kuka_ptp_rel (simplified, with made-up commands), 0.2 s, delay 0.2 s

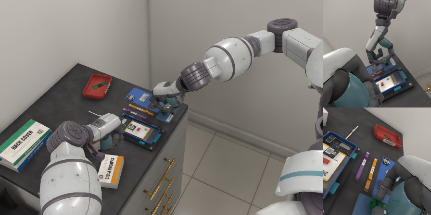R joints 81 55 -73 126 35 -82 76, 635 -181 915, -1 0 -100, 99 -11 -1, 5, tips 24 39 133, 27 73 136, 9 55 86. L joints 96 50 -79 98 124 -56 -55, 673 83 995, -9 -28 -96, -3 96 -28, 0, tips 30 -55 100, 26 -61 154, 8 -54 93. Torso joints 477. Base. Camera 218 628 1911, 32 -60 -73, -88 -47 0

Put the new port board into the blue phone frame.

R: PTP_REL {A1 0.95, A2 -0.43, A3 0.98, A4 0.64, A5 1.39, A6 -1.69, A7 -0.27}
R: GRIP(0.0)
L: PTP_REL {A1 -0.03, A2 0.05, A3 0.02, A4 0.03, A5 0.03, A6 0.00, A7 -0.05}
